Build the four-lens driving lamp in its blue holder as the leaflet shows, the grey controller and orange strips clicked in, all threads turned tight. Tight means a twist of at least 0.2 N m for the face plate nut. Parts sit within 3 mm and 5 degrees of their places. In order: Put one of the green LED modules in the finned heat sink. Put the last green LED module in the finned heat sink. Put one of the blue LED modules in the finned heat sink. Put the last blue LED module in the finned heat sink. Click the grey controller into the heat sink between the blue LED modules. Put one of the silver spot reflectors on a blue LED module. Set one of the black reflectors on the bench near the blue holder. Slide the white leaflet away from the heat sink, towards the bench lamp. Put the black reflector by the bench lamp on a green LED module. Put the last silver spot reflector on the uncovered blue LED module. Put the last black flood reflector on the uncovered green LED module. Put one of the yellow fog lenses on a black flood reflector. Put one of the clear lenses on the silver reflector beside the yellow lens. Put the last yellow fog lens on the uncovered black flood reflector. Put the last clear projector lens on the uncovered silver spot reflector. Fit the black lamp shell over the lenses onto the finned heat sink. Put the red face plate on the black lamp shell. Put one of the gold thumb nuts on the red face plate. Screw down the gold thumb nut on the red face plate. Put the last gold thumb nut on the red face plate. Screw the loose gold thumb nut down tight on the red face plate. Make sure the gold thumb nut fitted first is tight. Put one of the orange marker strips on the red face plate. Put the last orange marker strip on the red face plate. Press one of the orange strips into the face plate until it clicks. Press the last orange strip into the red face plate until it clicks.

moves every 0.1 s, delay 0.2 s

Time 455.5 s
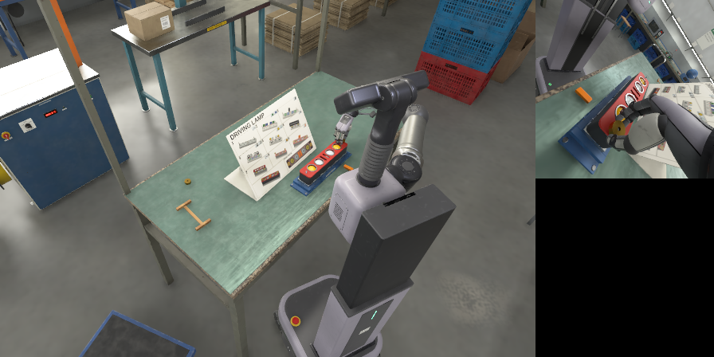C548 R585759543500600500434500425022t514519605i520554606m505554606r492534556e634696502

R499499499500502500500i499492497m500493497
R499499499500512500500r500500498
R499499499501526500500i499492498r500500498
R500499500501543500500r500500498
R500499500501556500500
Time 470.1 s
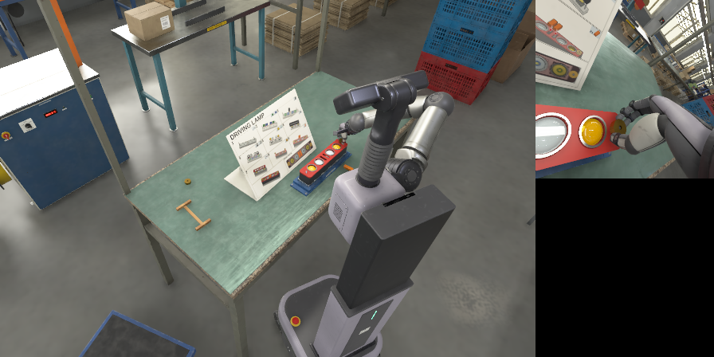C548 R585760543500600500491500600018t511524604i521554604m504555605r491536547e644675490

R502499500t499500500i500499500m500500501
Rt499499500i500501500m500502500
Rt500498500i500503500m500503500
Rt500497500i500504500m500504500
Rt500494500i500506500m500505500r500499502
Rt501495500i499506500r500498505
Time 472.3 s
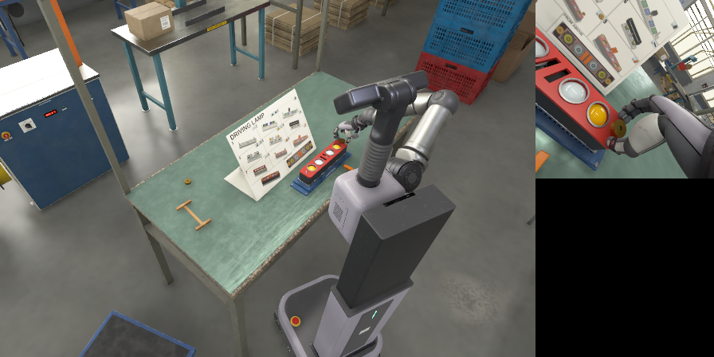C548 R585760543501600500428501569034t513516604i520562605m505562605r491534555e647673487

R499499499500487500500
hold
R499499499
Rt500504500i500496500m500495500
hold
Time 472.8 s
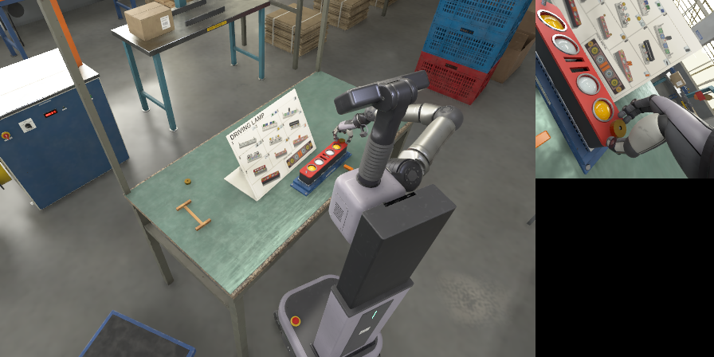C548 R585760543500600500412500547034t513516604i520562605m505562605r491534555e655686486

Rt500504500i500496500m500495500
Rt500504500i500496500m500495500
Ri500496500m500495500
Rt500501500i500496500m500501500
Rt500498500i500496500m500501499
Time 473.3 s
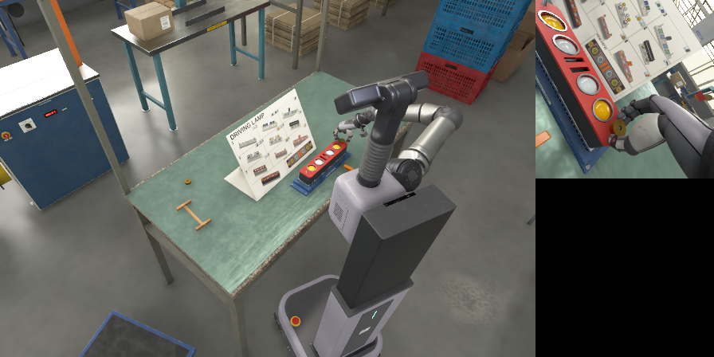C548 R586760543500600500412500547024t513520604i520557605m505557605r491534555e655686486

Rt501509498i499497499m500494498
Rt502519495i498493498m499489497r500500497
Ri498493498m499489497
Rt501520494i499491497m499489496
Rr500500498
Rm500489495r500500498
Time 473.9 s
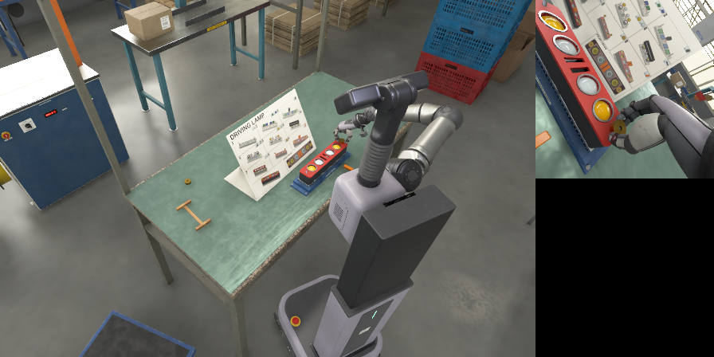C548 R585760543500600500412500547019t513523604i520554605m505555605r491534552e655686486

Rr500500498
hold
Rr500501498
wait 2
R500500500r500501498
R500500501500502500500
R500500501500513500500
R500500501500524499500t500524491i498490497m500487495e484466500
R500500501501523500500t501527489i498489496m500486494
Rt502528488i498488496m499485493
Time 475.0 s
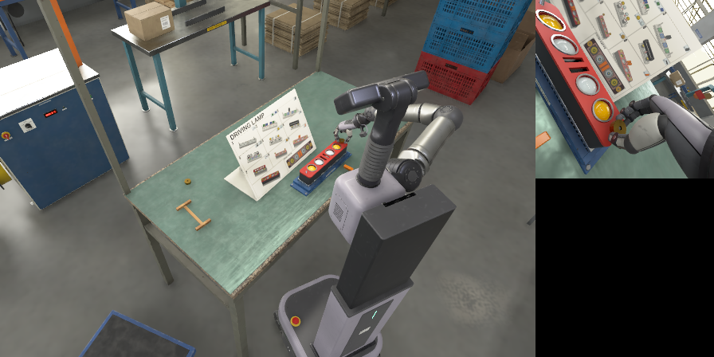C548 R585760543500600500413500550019t513523604i520554605m505555605r491536547e654685486

R501500501m499484493
Rt505528488i498489496
hold
hold
R501500502500508499500
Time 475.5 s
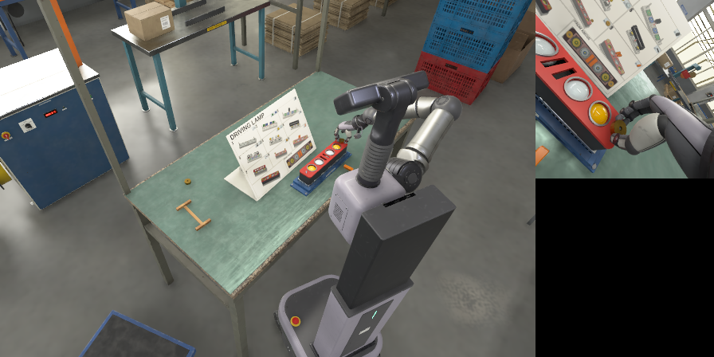C548 R585760543500600501425500566019t510523604i521553605m506556605r491536547e650676486

R501500502500514500500e475472503
R501500501500513500500t506527489m498483492
hold
hold
hold
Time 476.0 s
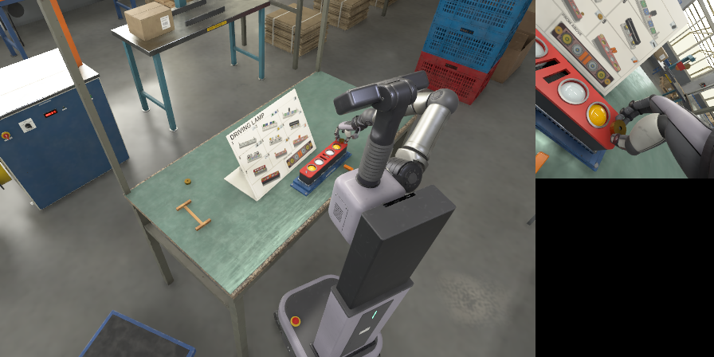C548 R585760543500600501432500574018t509523604i521553604m506556605r491536547e644669487

Rt508528488
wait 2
Rt504515496i498494498m499492497
Rt499500500i500499500m500499500
Rt500498500i500501500m500501500
Rt500497500i500502500m500503500
Rt500497500i500504500m500504500
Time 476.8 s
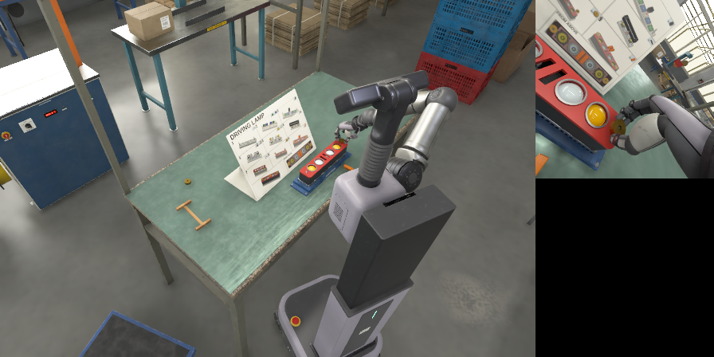C548 R586760544500600500434499575021t510522604i521554605m505556605r491536547e643669487

Rt501493500i500508500m500507500r500499502
R499499499t502494500i499509500r500499504
Rt502497500i499505500r500498505
Rr500499505
Rr500499504
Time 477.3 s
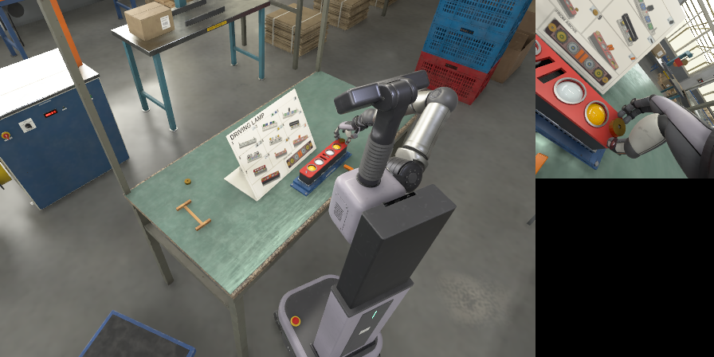C548 R586760544500600500434500575036t511515604i521564605m505563605r491535550e643669487

Rr500500503
hold
hold
R499493499
R498485498
R495470494500501500500
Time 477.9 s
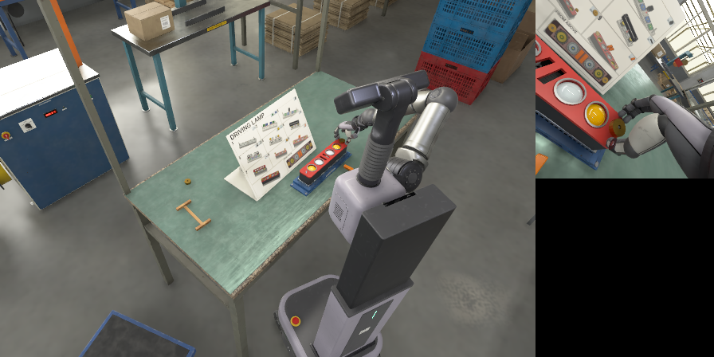C548 R586760544500600500434500575036t512515604i520564605m505563605r491534555e643669487

R490459488t501498501i499502501m500502500
R481452479500502500500
R472453469500503499500i500501500e492469476
R466455463500503499500e485466475
R464458460500504499500e484469474
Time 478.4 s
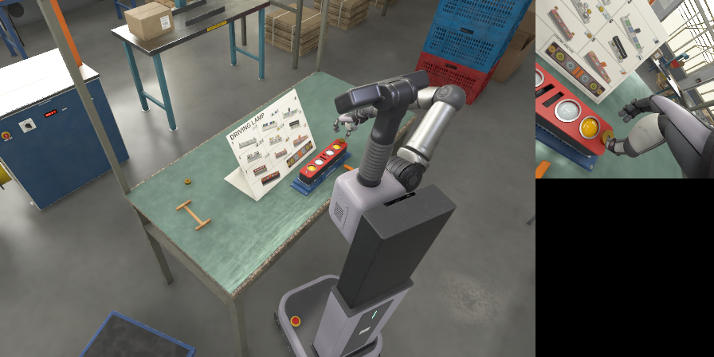C548 R582745539500600500435499576040t513513605i520566606m505565605r491534555e644663481

R463459460499503500500e497485482
R464460460499504500500e507499491
R466461462e509504497
R469465466500503500500e502500498
R475473473500502500500e498499501
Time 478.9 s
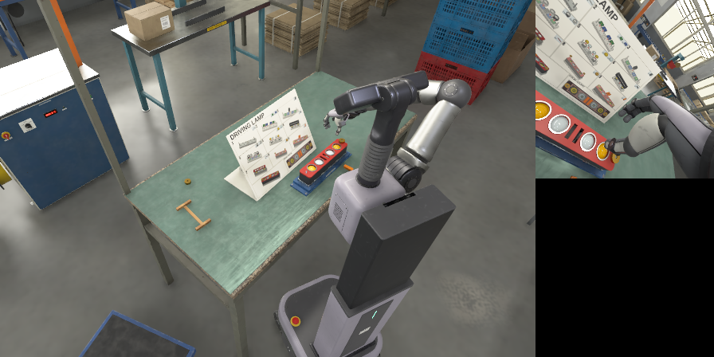C548 R566727522501600500440500580040t513513605i520566605m505565605r491534555e641653472

R482481481500502500500e499501504
R490490490e501503504
hold
hold
R499499499
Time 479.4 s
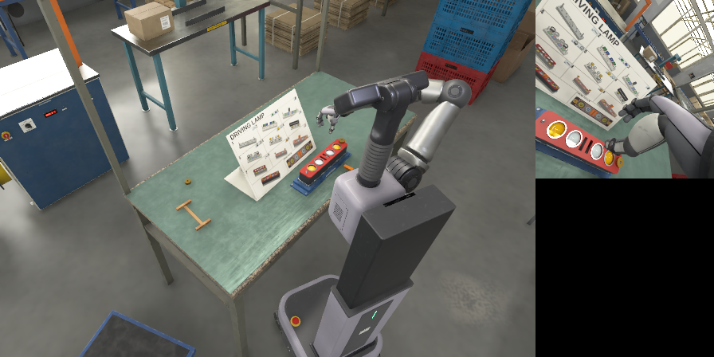C548 R558718513501600500442500582040t513513605i520566605m505565605r491534555e641653472

hold
B500500501
B499504509
B498510524
B497517541
B496523555
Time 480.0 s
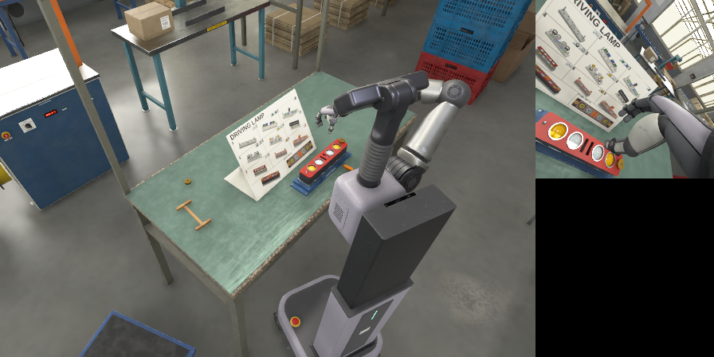C548 R556718512500600500441500581040t513513605i520566605m505565605r491534555e640653473

B494527564
B493529569
B494529569
B495526564
B495522553
